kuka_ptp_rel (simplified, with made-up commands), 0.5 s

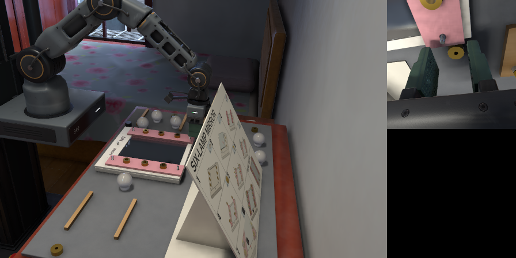R joints -1 43 88 0 50 1, 575 9 68, -1 0 -100, 0 100 0, 37. Torso joints 440. Base. Camera 716 -966 599, -13 87 -47, 98 18 6

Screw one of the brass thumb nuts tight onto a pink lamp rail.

PTP_REL {A1 -0.24, A2 3.89, A3 -6.78, A4 -0.01, A5 2.90, A6 0.25}
